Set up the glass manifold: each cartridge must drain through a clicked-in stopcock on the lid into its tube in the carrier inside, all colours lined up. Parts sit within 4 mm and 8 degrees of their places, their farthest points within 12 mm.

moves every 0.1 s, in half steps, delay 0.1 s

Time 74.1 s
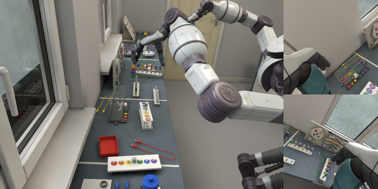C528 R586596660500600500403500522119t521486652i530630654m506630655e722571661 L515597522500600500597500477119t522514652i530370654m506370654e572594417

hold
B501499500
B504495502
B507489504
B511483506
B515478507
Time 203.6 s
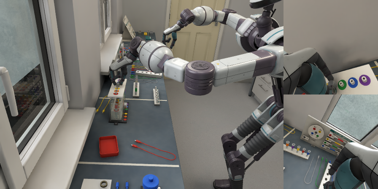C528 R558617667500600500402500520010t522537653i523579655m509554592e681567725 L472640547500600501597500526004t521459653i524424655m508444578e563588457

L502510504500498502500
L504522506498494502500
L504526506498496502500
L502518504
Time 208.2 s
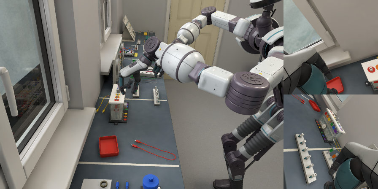C528 R539663626479597515424493436010t522537653i523579655m509554592e640565716 L491626492499600500596501528015t522466653i523417655m509446593e592582413

R487542471504476504500 L558488406e583490435
R489534476502482504500 L562486409e588488438
R495528486500490502500 L564488409500502498500e592486442
R498520494500494502500 L566490407
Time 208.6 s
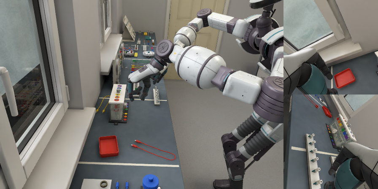C528 R536671620474596514435494424010t522537653i523579655m509554592e632569712 L503623472498600500596502528015t522466653i523417655m509446593e610579399

R500510500 L566490409
L569488411
L567488411
L566490409
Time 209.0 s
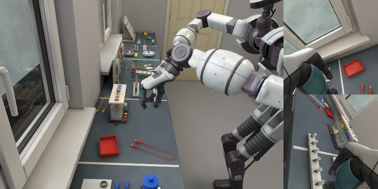C528 R536673619473595514437493423010t522537653i523579655m509554592e631570711 L517621453499600500596501527015t522466653i523417655m509446593e631576388

L566490409500500498500
L566490409
L565488411
L565490413
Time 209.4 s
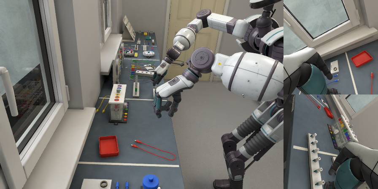C528 R536673619473595513437493423010t522537653i523579655m509554592e631570711 L531619433499600500596501527015t522466653i523417655m509446593e654572382

L559490420
L553492428500500498500e582494497
L544494440
R498502500 L534494453
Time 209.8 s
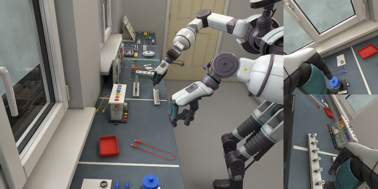C528 R536673620473595513437493423010t522537653i523579655m509554592e631570711 L543617417500600500596500527015t521466653i523417655m509446593e674569380

L525500465
L515498477
L508498490
hold
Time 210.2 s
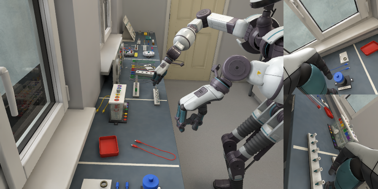C528 R536673620473595514437493423010t522537653i523579655m509554592e631570711 L548616410500600500596500527015t521466653i523417655m509446593e683568380

hold
hold
R504508502
R506518504
R506526504 L500500500
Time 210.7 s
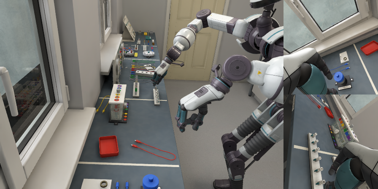C528 R536674620474595514437493423010t522537653i523579655m509554592e631571711 L548616410500600500596500527015t522466653i523417655m509446593e683568380

R502528504
R500526502502498500500
R500522500
R500514500500500500500
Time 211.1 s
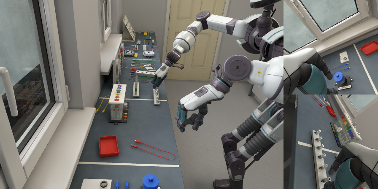C528 R537680620473595514437494422010t522537653i523579655m509554592e630574711 L548616410500600500596500527015t522466653i523417655m509446593e683568380

hold
hold
Rt499502500i500497500
Rt500506500i501494500
Ri501494500
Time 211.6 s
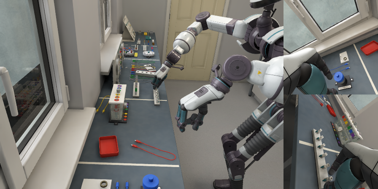C528 R537681620473595514437494423010t522537653i523579655m509554592e630575711 L548616410500600500596500527015t522466653i523417655m509446593e683568380

Rt500505500i501494500
Rt499505500
Rt500504499i501496499m500500499
Rt501505498i501495498m500500496
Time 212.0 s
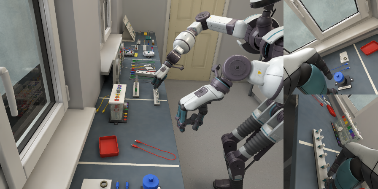C528 R537681620473595514437494423000t521543654i524572655m509554592e630575711 L548616410500600500596500527015t522466653i523417655m509446593e683568380

Ri501494498
Rm500500496
Rt500505499m500500496
Ri500495499
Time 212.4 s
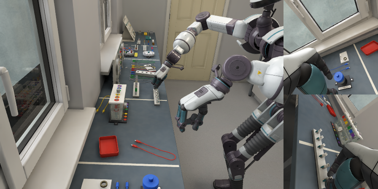C528 R537681620473595514437494423000t522544653i525571655m509555588e630575711 L548616410500600500596500527015t522466653i523417655m509446593e683568380

R500498500m500500497
R500488500t501505499
R500474500
R498458496m500500499
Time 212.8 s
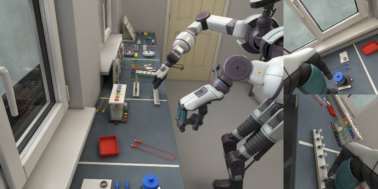C528 R537680620473595514437494423000t521544653i524571655m509555584e630575711 L548616410500600500596500527015t522466653i523417655m509446593e683568380

R494448488
R479440465e471462483
R462438441e447460468
R449440424e428464453 L498502498
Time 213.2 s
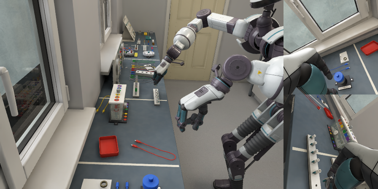C528 R535670617473595514437493423000t521544653i524570655m509555583e629569710 L548616411500600500596500527015t522466653i523417655m509446593e683569380

R443446416e424470447
R443456414e422476441
R442460412500502502500e421480435
R442466410
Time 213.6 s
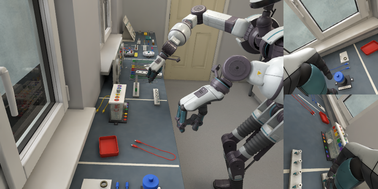C528 R523659601474595514437494423000t521544653i524571655m509555583e613562700 L548616410500600500596500527015t522466653i523417655m509446593e683569380

R440472410
R438474410e429484423
R438474408
R440474408
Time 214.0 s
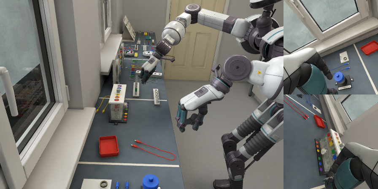C528 R511652582474595514436494423000t521544653i524571655m509555583e597558684 L548616410500600500596500527015t522466653i523417655m509446593e683569380

R440476410e443490418
R440474410e447486414
R440472410e450488412
R440474410500502502500e454494412
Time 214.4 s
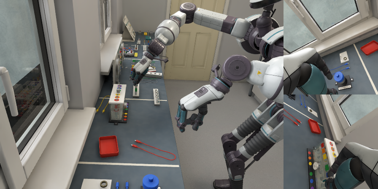C528 R498647563474595514436494423000t521544653i524571655m509555583e585555666 L548616410500600500596500527015t522466653i523417655m509446593e683569380

R440476410e456500408
R440474408e462498407
R440474412e466498405
R447478420e470506411
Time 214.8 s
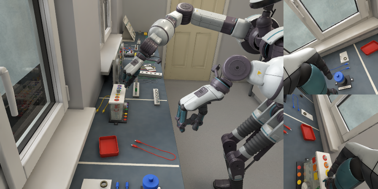C528 R485642543474595515436494424000t521544653i524571655m509555583e575554646 L548616410500600500596500527015t522466653i523417655m509446593e683569380

R453482428e477510421
R462494443e483512437
R470504459e488514450
R483514479e493514472
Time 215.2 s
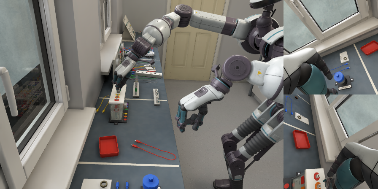C528 R475638528474595515436494424000t521544653i524571655m509555583e570556629 L548616410500600500596500527015t522466653i523417655m509446593e683569380

R494516492
R500516502
hold
hold
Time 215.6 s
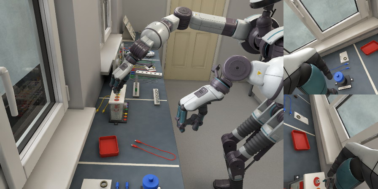C528 R473641525473595515436494424000t521544653i524571655m509555583e569558625 L548616410500600500596500527015t522466653i523417655m509446593e683569380

hold
R502506496498502502500
R502512492496502504500
R502516494
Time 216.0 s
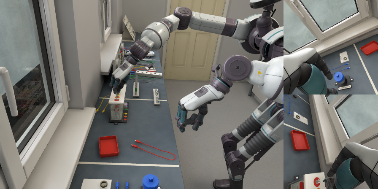C528 R473642525472595514435492424000t521544653i524571655m509555583e569558625 L548616410500600500596500527015t522466653i523417655m509446593e683569380

R502516496
R500514498
R500514500
R500512500
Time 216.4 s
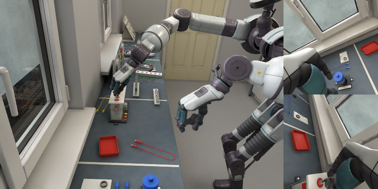C528 R473645524472595513435491424000t521544653i524571655m509555583e569561625 L548616410500600500596500527015t522466653i523417655m509446593e683569380

R500512500
R500508500
hold
hold
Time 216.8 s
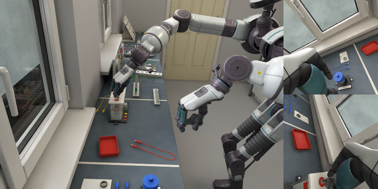C528 R473647524472595513435491424000t521544653i524570655m509555583e568562625 L548616410500600500596500527015t522466653i523417655m509446593e683569380

hold
Rt501503499i501497499
Rt500499500i500499500
Ri500501500
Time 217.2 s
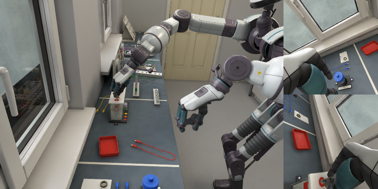C528 R473647524472595513435491424000t522544653i524571655m509555583e568562625 L548616410500600500596500527015t522466653i523417655m509446593e683569380

hold
Rt500499500i500501500
Ri500502500
Rt500495500i499505500
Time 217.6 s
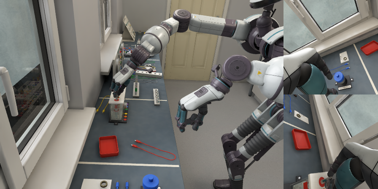C528 R473647524472595513435491424001t521542653i524572655m509555583e568562625 L548616410500600500596500527015t522466653i523417655m509446593e683569380

Rt500497500m500500502
Rm500499504
Rm500500507
R500492500m500500506
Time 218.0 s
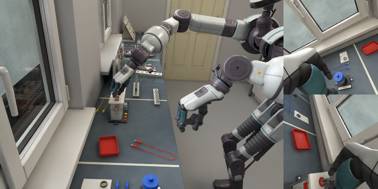C528 R473647524472595513435491424006t521539653i523577655m509554586e568562625 L548616410500600500596500527015t522466653i523417655m509446593e683569380

R502476502m500500503e502480502
R502470506496502494500t500498500i500502500m500500502
R504480512487502486500m500500502
R505494516481500481500t500498500
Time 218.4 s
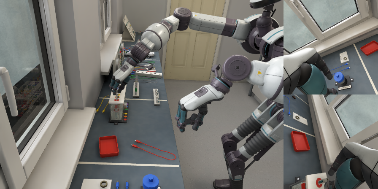C528 R473643524474596511434491425007t521538653i523578655m509554592e569559626 L548616410500600500596500527015t522466653i523417655m509446593e683569380

R503498520479498479500
R503500518481500481500
R503502516485500485500
R506500508488500488500
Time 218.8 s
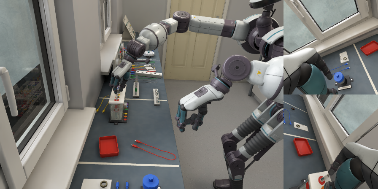C528 R475642528488599498433490426009t521537653i523579655m509554593e570565633 L548616411500600500596500527015t522466653i523417655m509446593e683569380

R504500506492500490500e502512512
R500500504494500494500
hold
hold
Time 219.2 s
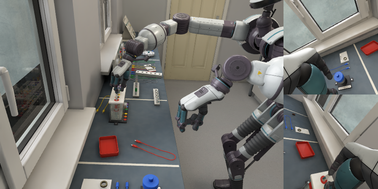C528 R476643529493599492433490427009t521537653i523579655m509554593e570568636 L548616410500600500596500527015t522466653i523417655m509446593e683569380

hold
R502500500
R502504500
R498512500502500500500
R498522502
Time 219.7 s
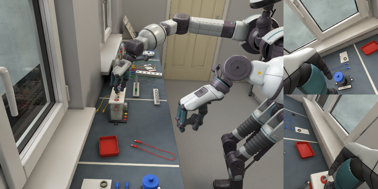C528 R476643529493599492433489427009t521537653i523579655m509554593e570569636 L548616410500600500596500527015t522466653i523417655m509446593e683569380

R498526502
R500536502i499501500
R498546504
R498554504i500502500
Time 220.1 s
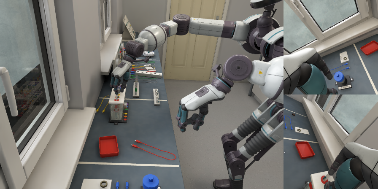C528 R476644528492599491433488427009t521537653i523578655m509554593e570571636 L549616410500600500596500527015t522466653i523417655m509446593e683569380

R498562504
R498566504e495518486
Ri499503501
Ri499504502
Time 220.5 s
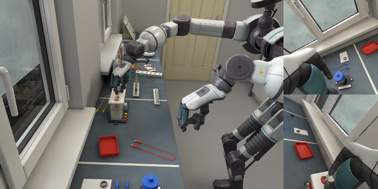C528 R475644528490599489433485427009t521537653i524578653m509554593e570572636 L550615410500600500596500527015t522466653i523417655m509446593e683569380

hold
hold
R500546504i499505503
R500526504
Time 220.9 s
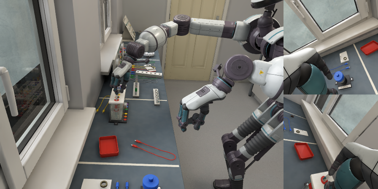C528 R475644528490599489433485427009t521537653i524578654m509554593e570572637 L549615411500600500596500527015t522466653i523417655m509446593e683569380

R498500502i499505502
R500476506510500496500e500468494
R519464529510500500500e511452526
R544466558508500504500i500499499e522448561
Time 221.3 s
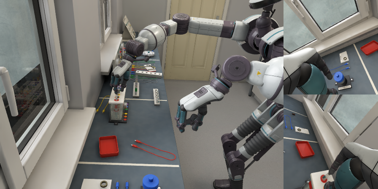C528 R476641530492599493433489427011t521537653i523583656m509554593e570569637 L548616410500600500596500527015t522466653i523417655m509446593e683569380

R563494582508498504500i500497499e533466587
R566516589506498504500e538478591
R564532588506498504500i500498500e539486586
R561540586506500504500e541492582
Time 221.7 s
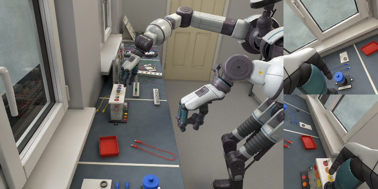C528 R487640544488599498434490426010t521537653i523581655m509554593e577560653 L549615410500600500596500527015t522466653i523417655m509446593e683569380

R563540584506500504500e543500580
R565542583506498504500e547508580
R567540583506498504500e551512580
R563540586506498504500e553514576
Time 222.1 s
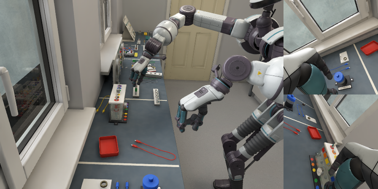C528 R502649564484599502435491425010t521537653i523579655m509554593e586560671 L548616410500600500596500527015t522466653i523417655m509446593e683569380

R563544586508498504500e557518576
R563542584506500504500e561520574
R563542582506500504500
R563542584506498504500
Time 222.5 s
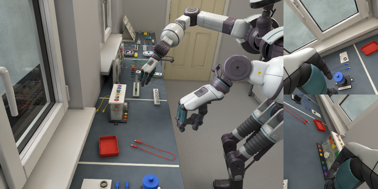C528 R515657582480598506435492424010t521537653i523579655m509554593e599564687 L548616410500600500596500527015t522466653i523417655m509446593e683569380

R563540584506498504500
R563540584506500504500e573518561
R557538576506500504500
R551534566506498504500
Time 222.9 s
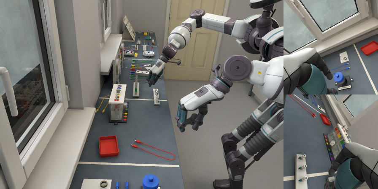C528 R529665600476596511436492423010t521537653i523579655m509554593e614569701 L548616410500600500596500527015t522466653i523417655m509446593e683569380

R542530552506498502500
R532528541504500502500
R517524523
R506522510502500500500
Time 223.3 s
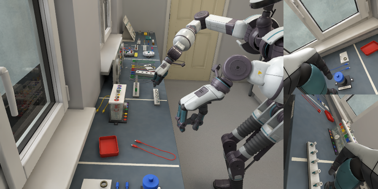C528 R537671610473595513437493423010t521537653i523579655m509554593e626573709 L548616410500600500596500527015t522466653i523417655m509446593e683569380

R500514502
hold
hold
hold
